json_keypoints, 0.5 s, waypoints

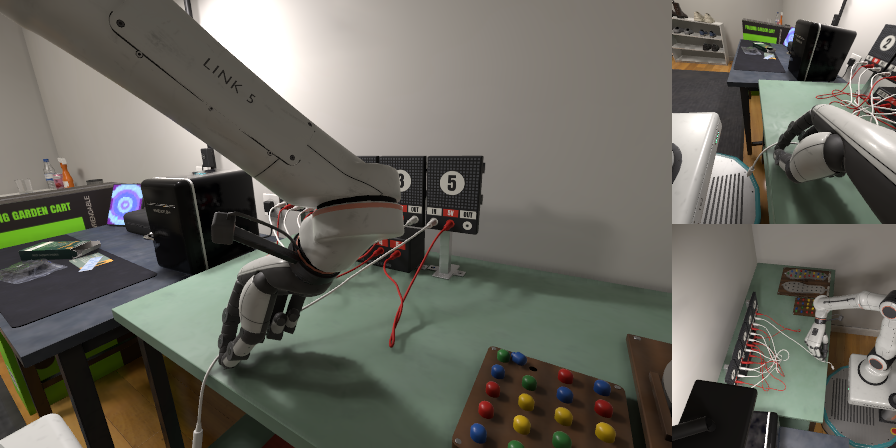R 346 -43 797, -37 19 -91, 49 87 -1, 0, tips 32 74 170, 34 91 179, 8 62 105, -14 57 94, -30 55 84. Base. Camera 131 -386 1097, 77 58 -28, 59 -81 -6
{"arm": {"points": [389.4, -66.0, 906.4, 340.6, -51.6, 797.2, 350.5, -34.2, 796.9], "thumb": [32.0, 73.7, 169.6], "index": [33.5, 90.8, 178.6], "middle": [8.3, 61.8, 105.4], "ring": [-13.8, 57.5, 94.1], "little": [-30.1, 55.2, 84.4]}, "base": [0.0, 0.0, 0.000]}

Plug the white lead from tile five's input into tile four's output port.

{"arm": {"points": [387.1, -62.5, 902.4, 338.2, -48.3, 793.2, 348.2, -31.0, 792.9], "thumb": [31.4, 74.8, 169.8], "index": [25.6, 90.7, 176.6], "middle": [8.3, 61.8, 105.5], "ring": [-13.9, 57.6, 94.1], "little": [-29.8, 55.1, 84.4]}, "base": [-0.2, 0.0, 0.000]}
